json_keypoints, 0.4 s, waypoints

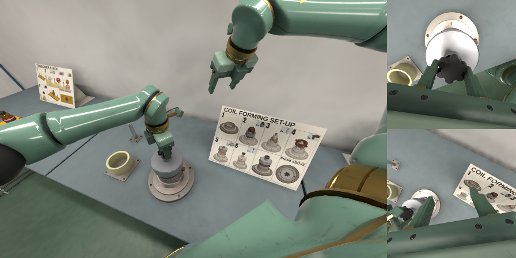R 440 -303 416, 41 -7 -91, -11 -99 3, 70. L 421 -66 224, 0 0 -100, -99 -11 0, 50. Base. Camera 112 -36 617, 65 -31 -69, -44 -90 0
{"right": {"points": [391.3, -294.8, 525.2, 445.4, -258.4, 414.8, 435.3, -348.3, 417.3]}, "left": {"points": [420.6, -65.8, 343.7, 386.4, -69.5, 223.6, 455.6, -62.0, 223.8]}, "base": [0.0, 0.0, 0.000]}

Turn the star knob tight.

{"right": {"points": [390.1, -294.9, 525.5, 444.3, -258.5, 415.1, 434.1, -348.4, 417.6]}, "left": {"points": [419.9, -66.5, 343.2, 389.0, -56.8, 223.4, 449.8, -75.2, 223.0]}, "base": [0.0, -0.1, -0.001]}
